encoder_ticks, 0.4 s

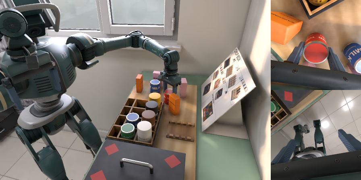R joints 143 44 -102 114 -45 98 -111, 314 -161 342, 0 0 -100, 0 -100 0, 110. L joints 86 73 -90 96 -91 86 -86, 444 420 70, 0 0 -100, -95 32 0, 57. Torso joints 351. Base. Camera 832 -353 638, -53 66 -53, 80 60 -5
3678,2551,882,3346,1531,3167,785,110,3030,2875,1019,3135,1008,3028,1070,57,351,0,0,2048

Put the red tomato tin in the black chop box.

3678,2551,882,3347,1531,3167,785,110,3054,2878,1037,3139,1020,3068,1070,47,351,0,0,2048
